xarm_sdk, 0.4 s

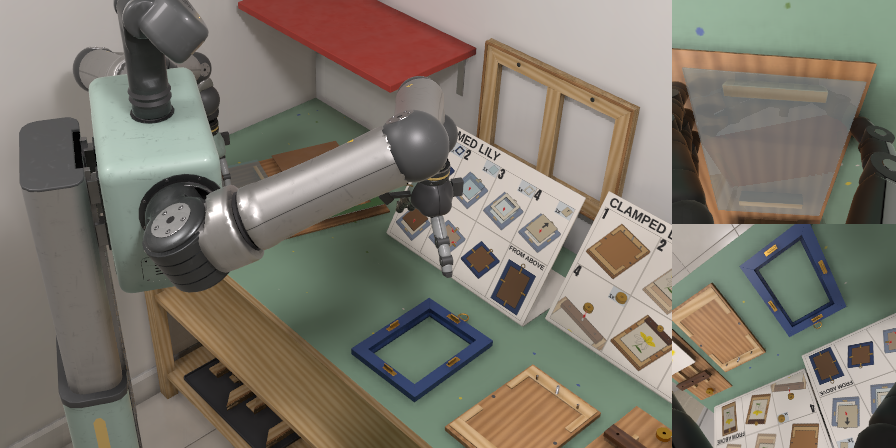R 515 -27 306, 0 0 -100, 0 100 0, 126, tips 0 -103 125, 23 101 129, 0 101 129, -23 101 129. L 202 678 24, 0 -2 -100, -13 99 -2, 126, tips 0 68 145, 23 -83 143, 0 -83 143, -23 -83 143. Base. Camera -1 -1373 1443, 20 77 -61, 97 -25 -1
right.set_servo_cartesian([515.2, -26.8, 306.4, -179.9, -0.1, -180.0])
right.set_gripper_position(850)
right.move_thumb(0.0, -102.6, 124.9)
right.move_index(23.0, 101.1, 129.4)
right.move_middle(0.0, 101.1, 129.4)
right.move_ring(-23.0, 101.1, 129.4)
left.set_servo_cartesian([201.7, 677.5, 23.7, -179.0, -0.1, -172.5])
left.set_gripper_position(850)
left.move_thumb(0.0, 68.0, 145.0)
left.move_index(23.0, -82.8, 142.5)
left.move_middle(0.0, -82.8, 142.6)
left.move_ring(-23.0, -82.7, 142.6)
base.move(0.0, 0.0, 0.0)

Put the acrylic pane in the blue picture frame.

right.set_servo_cartesian([515.1, -26.8, 306.5, -179.9, 0.0, -180.0])
right.move_thumb(0.0, -102.0, 124.5)
right.move_index(23.0, 102.3, 128.2)
right.move_middle(0.0, 102.3, 128.2)
right.move_ring(-23.0, 102.3, 128.2)
left.set_servo_cartesian([201.6, 677.5, 23.7, -179.0, -0.1, -172.5])
left.set_gripper_position(836)
left.move_thumb(0.0, 68.2, 144.0)
left.move_index(23.0, -73.1, 145.6)
left.move_middle(0.0, -73.3, 145.5)
left.move_ring(-23.0, -74.3, 145.7)
base.move(0.0, -0.1, 0.0)
